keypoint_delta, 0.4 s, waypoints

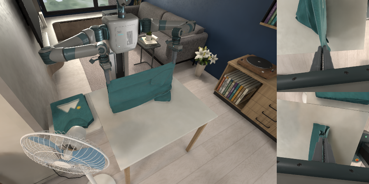R -206 706 831, 7 99 -12, -48 14 87, 4. L 345 705 1131, 7 99 -14, -48 15 87, 4. Base. Camera 968, 2 70 72, 100 -3 0

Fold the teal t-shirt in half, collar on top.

R509458482505497490509498482 L509458482511497484506496492 B500500500
